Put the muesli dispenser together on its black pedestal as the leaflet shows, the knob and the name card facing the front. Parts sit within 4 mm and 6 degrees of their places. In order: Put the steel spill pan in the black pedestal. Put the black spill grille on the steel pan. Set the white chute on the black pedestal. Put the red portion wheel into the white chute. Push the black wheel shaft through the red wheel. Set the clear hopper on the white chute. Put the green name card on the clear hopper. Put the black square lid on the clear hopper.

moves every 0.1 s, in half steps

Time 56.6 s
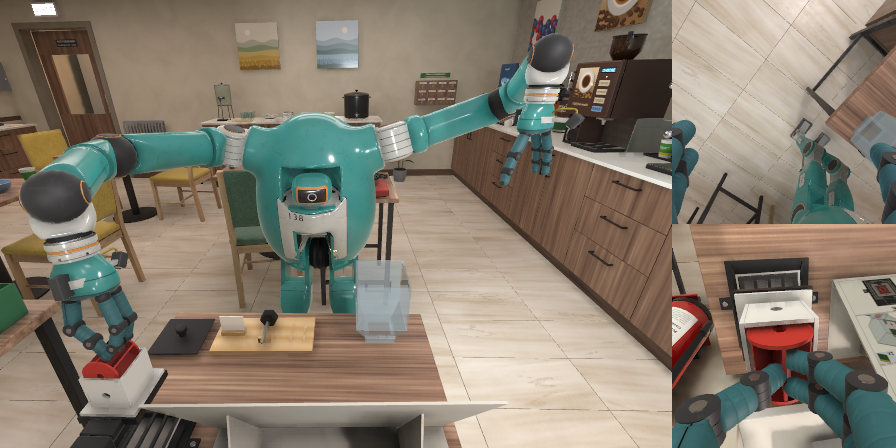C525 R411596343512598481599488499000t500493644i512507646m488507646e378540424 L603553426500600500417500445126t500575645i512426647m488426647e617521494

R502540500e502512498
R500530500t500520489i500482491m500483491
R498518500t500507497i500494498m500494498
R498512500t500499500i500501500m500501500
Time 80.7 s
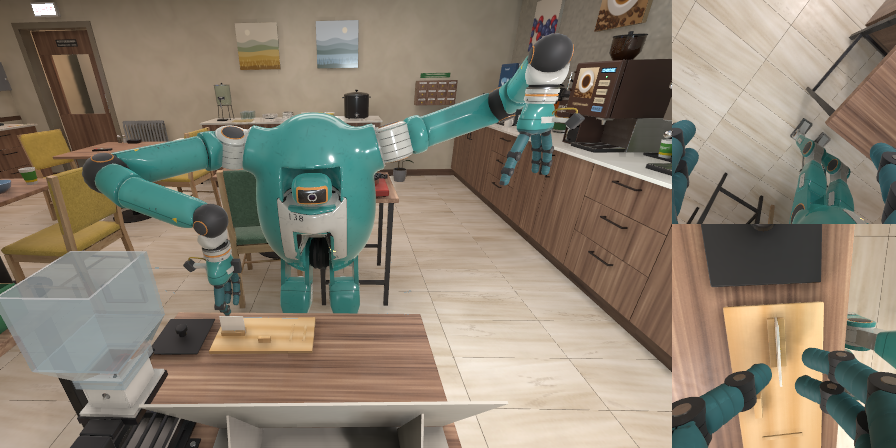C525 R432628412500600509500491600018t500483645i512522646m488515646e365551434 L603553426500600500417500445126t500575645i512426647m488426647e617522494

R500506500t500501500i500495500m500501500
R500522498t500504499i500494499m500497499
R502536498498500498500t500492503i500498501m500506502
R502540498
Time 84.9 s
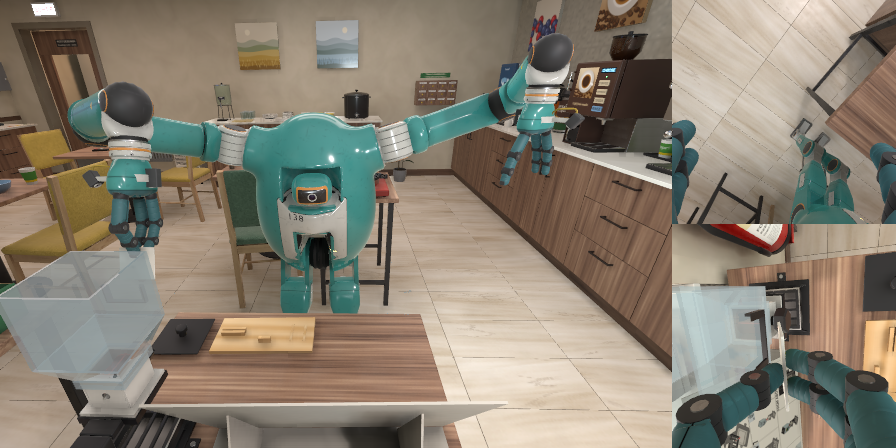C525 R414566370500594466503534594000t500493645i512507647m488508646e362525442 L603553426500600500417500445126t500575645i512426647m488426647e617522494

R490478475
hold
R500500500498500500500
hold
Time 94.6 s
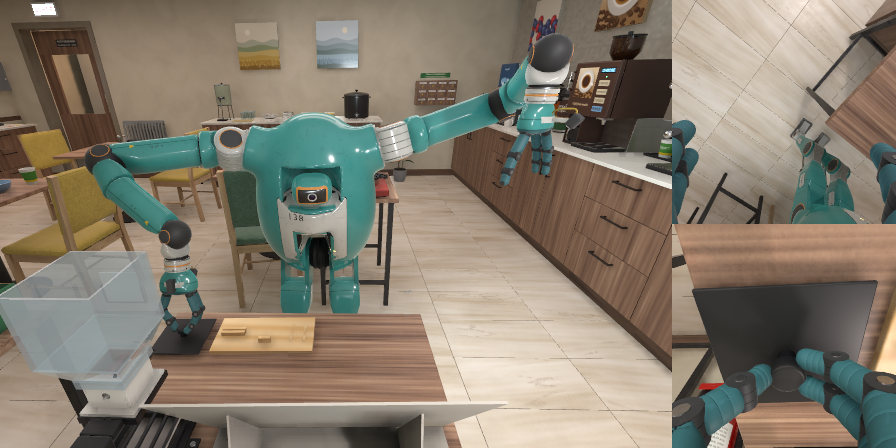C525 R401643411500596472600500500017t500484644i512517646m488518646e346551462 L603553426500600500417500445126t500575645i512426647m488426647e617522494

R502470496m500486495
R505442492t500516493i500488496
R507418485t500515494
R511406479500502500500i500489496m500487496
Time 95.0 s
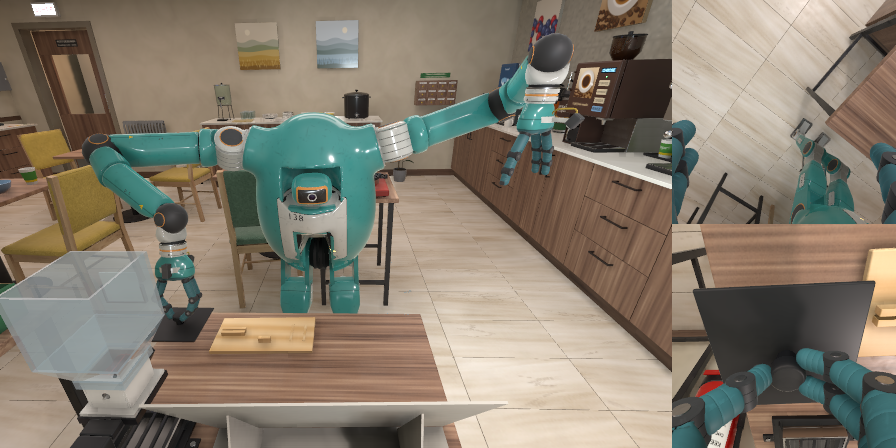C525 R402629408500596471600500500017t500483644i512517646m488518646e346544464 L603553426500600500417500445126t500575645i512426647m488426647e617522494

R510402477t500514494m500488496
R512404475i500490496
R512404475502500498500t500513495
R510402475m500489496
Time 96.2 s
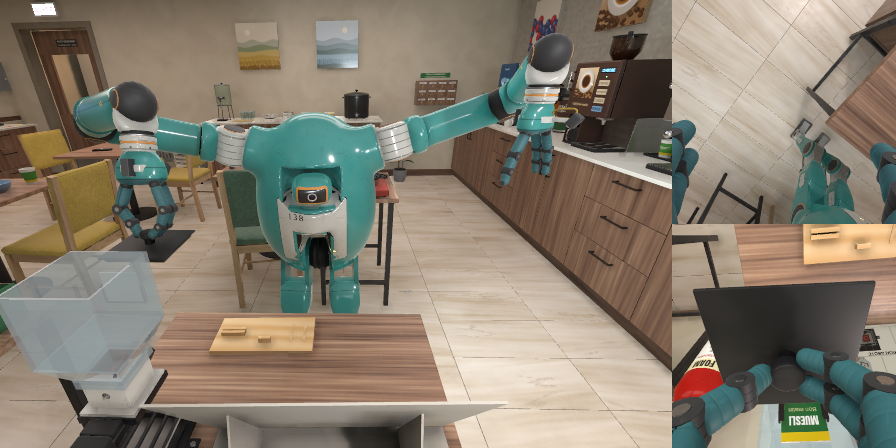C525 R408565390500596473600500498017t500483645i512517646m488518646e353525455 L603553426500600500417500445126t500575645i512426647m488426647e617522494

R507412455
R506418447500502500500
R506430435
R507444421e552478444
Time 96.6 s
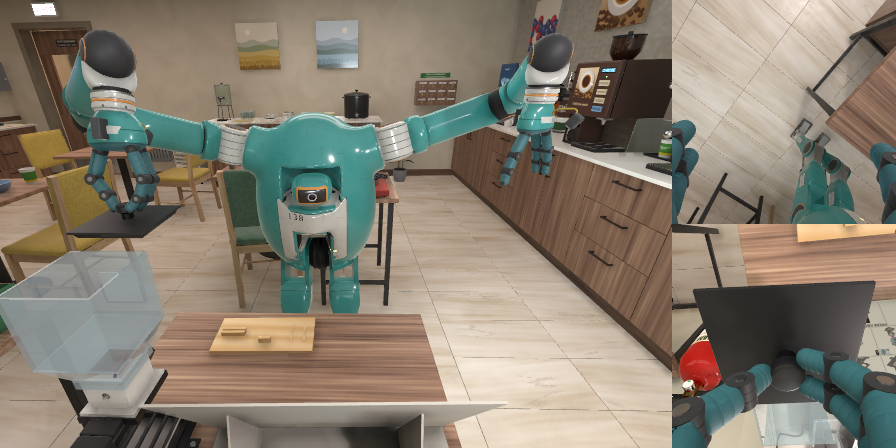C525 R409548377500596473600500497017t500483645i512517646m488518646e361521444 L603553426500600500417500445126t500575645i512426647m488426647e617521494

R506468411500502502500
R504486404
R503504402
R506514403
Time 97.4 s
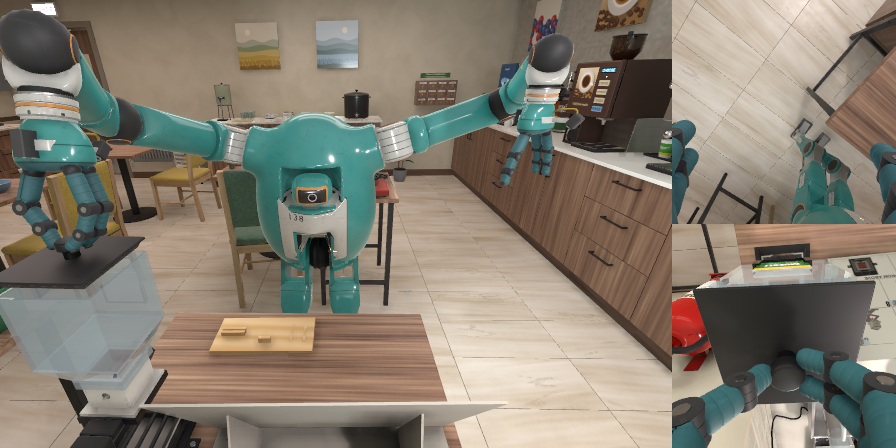C525 R411549344499596473600500496017t500483645i512517646m488518646e386521423 L603553425500600500417500445126t500575645i512426647m488426647e617522494

hold
hold
R498510500502500500500
R498518498504500498500
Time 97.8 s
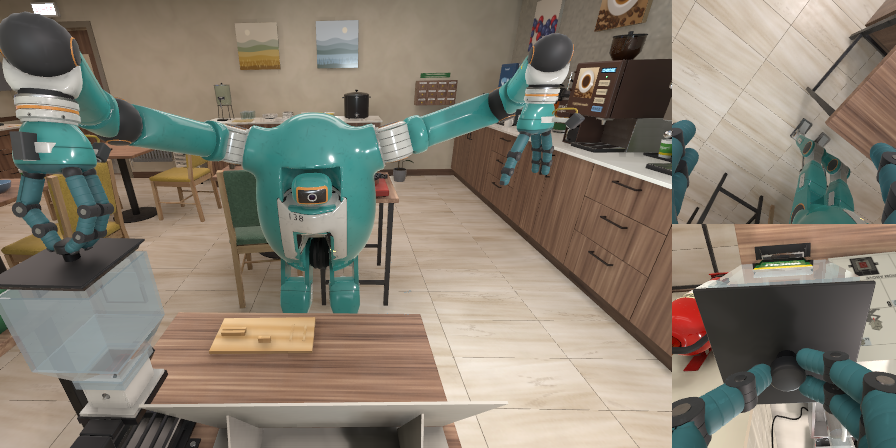C525 R411550344499597474600500496017t500483645i512517646m488518646e386521423 L603553426500600500417500445126t500575645i512426647m488426647e617522494

R498520498
R498514500
R500512502
R500512502
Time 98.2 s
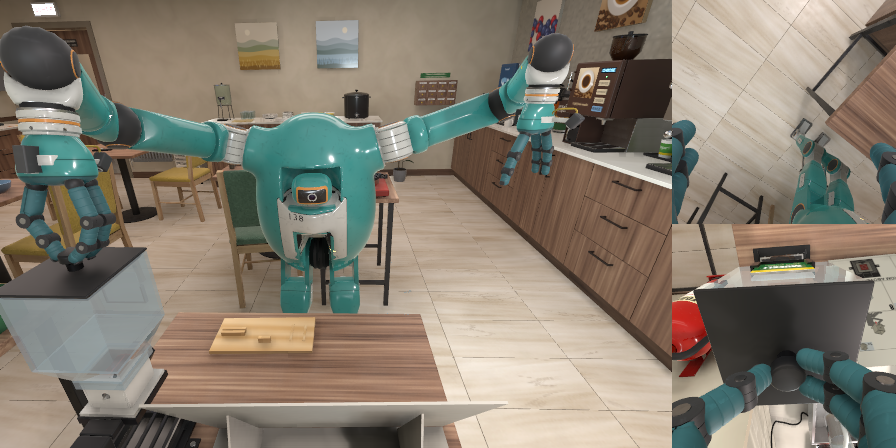C525 R411553344500597474600499496017t500483645i512517646m488518646e385523423 L603553426500600500417500445126t500575645i512426647m488426647e617522494

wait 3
R500502500t500506498i500495499m500494498
Rt500499500i500499500m500499500
Rt500498500i500502500m500501500
Rt500497500i500503500m500503500
Rt500497500i500504500m500504500
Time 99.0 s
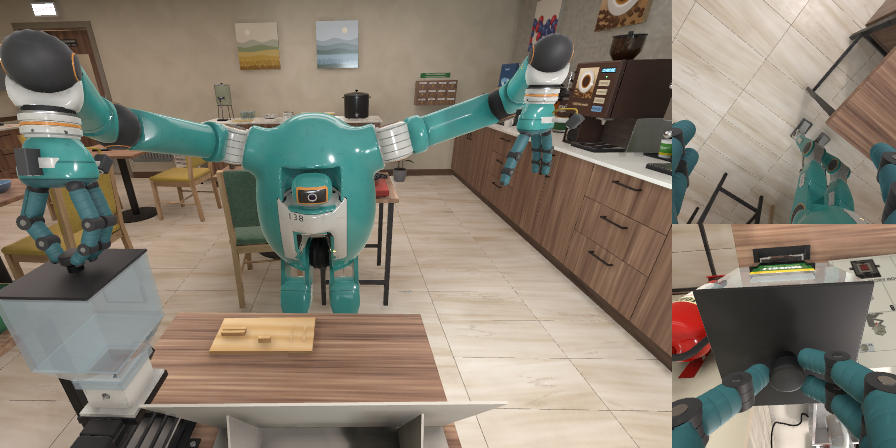C525 R411554344500597475600499496022t500481645i512519646m488520646e384524423 L603553426500600500417500445126t500575645i512426647m488426647e617522494

Rt500492500i500509500m500508500
Rt500492500i500508500m500508500
Ri500506500m500505500
Rt500496500
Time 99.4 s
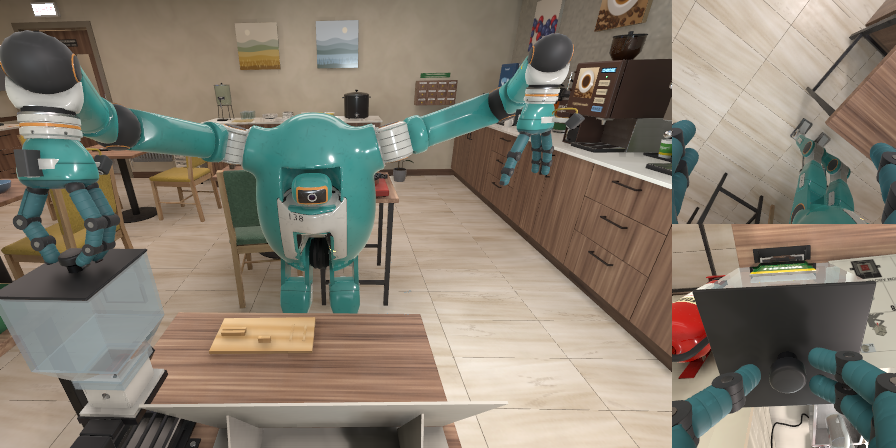C525 R411554344500597475600499496037t500473645i512527646m488528646e384524423 L603553426500600500417500445126t500575645i512426647m488426647e617522494

hold
R500488502t500498500i500501500m500501500e504484502
R503464508
R506456530i500501500
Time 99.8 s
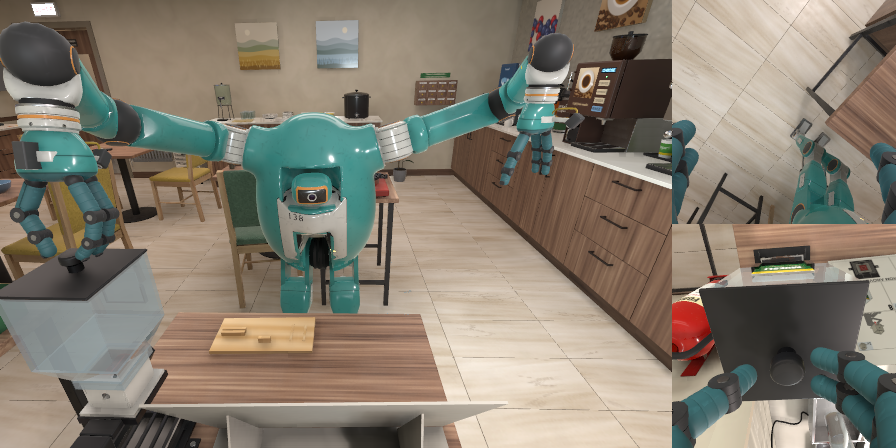C525 R411550345500597474600499496040t500470645i512528646m488528647e385521424 L603553425500600500417500445126t500575645i512426647m488426647e617521494

R510476561498500500500
R510490584494498500500
R510498592492498501500
R516502593492498501500
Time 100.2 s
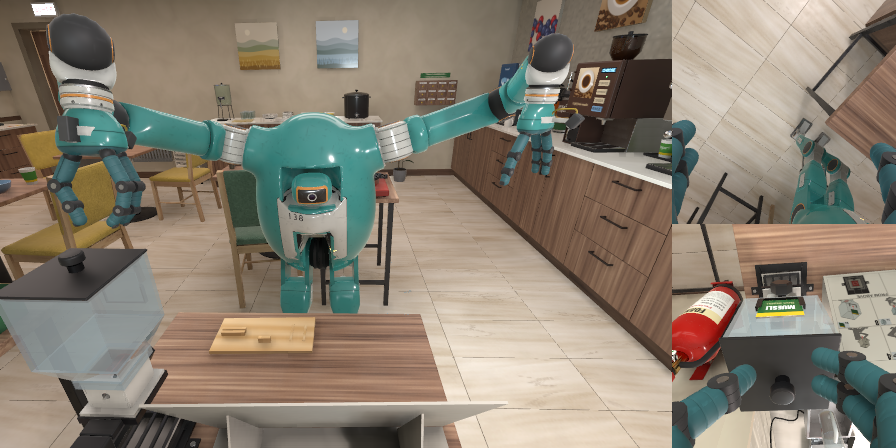C525 R413547361499595470600500497041t500470645i512529646m488529647e372520433 L603553426500600500417500445126t500575645i512426647m488426647e617521494

R520508595492498501500
R520514593e455494551
R518516593
R516516585
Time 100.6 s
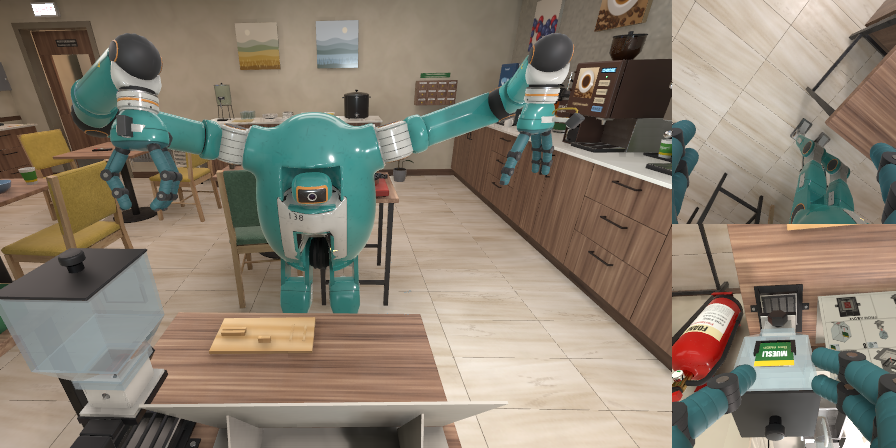C525 R418549382499594466600501498041t500470645i512529646m488529647e362520444 L603553426500600500417500445126t500575645i512426647m488426647e617521494

R515520571
R511514547500500500500
R505506522
hold
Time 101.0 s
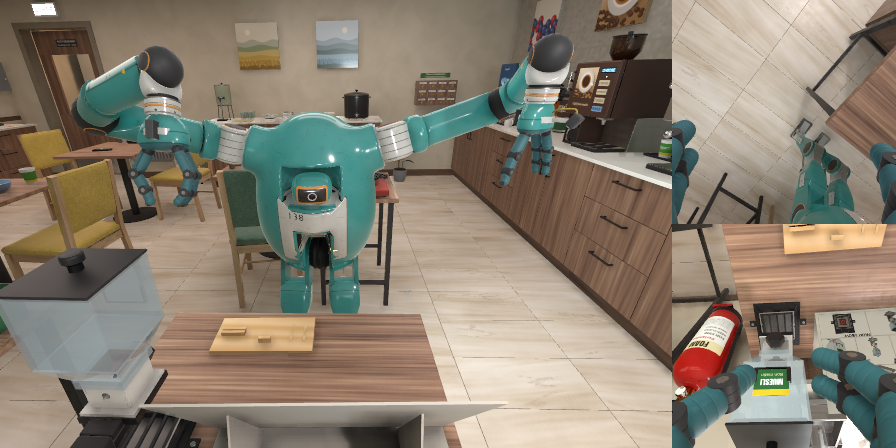C525 R420552393499594466600501498041t500470645i512529646m488529647e359520449 L603553426500600500417500445126t500575645i512426647m488426647e617521494

hold
hold
hold
hold
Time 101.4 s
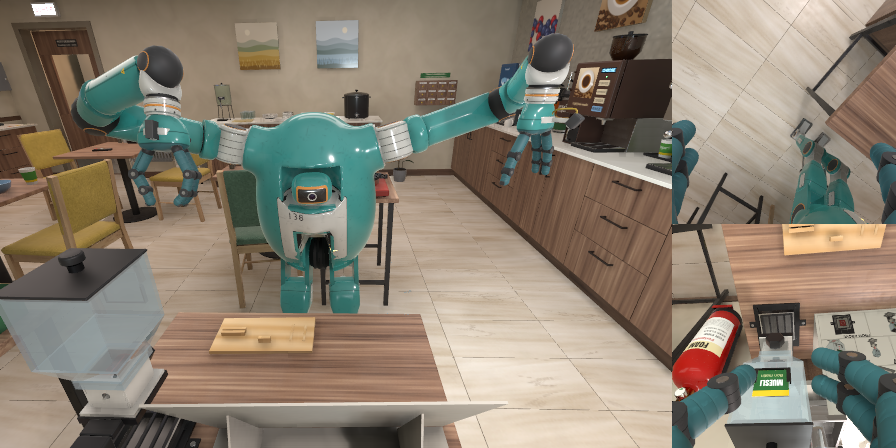C525 R420552393499594466600501498041t500470645i512529646m488529647e359520448 L603553426500600500417500445126t500575645i512426647m488426647e617521494

hold
hold
hold
hold
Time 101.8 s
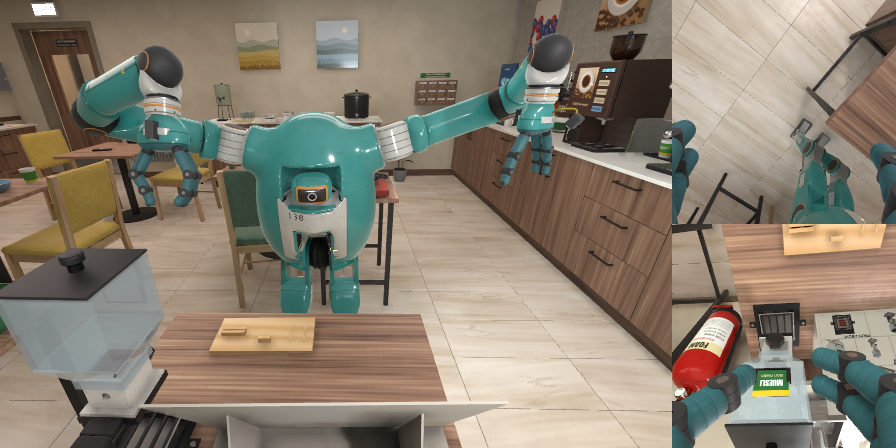C525 R420552393499594466600501498041t500470645i512529646m488529647e359520448 L603553426500600500417500445126t500575645i512426647m488426647e617521494

hold
hold
hold
hold
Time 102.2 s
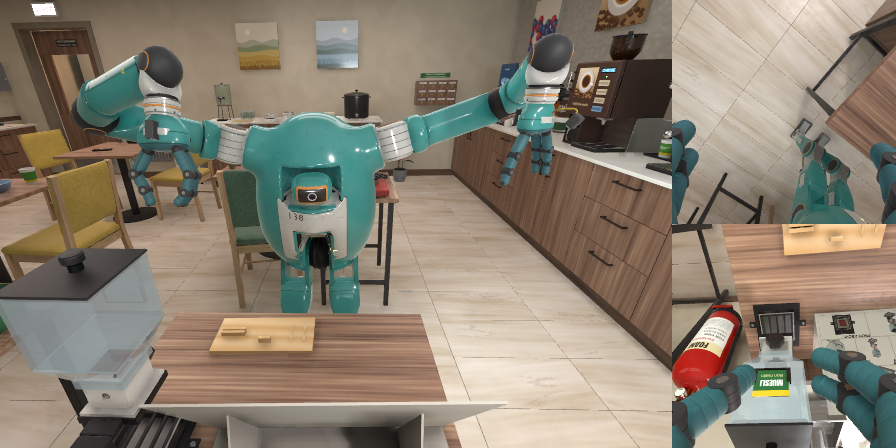C525 R420552393499594466600501498041t500470645i512529646m488529647e359520448 L603553426500600500417500445126t500575645i512426647m488426647e617521494

done
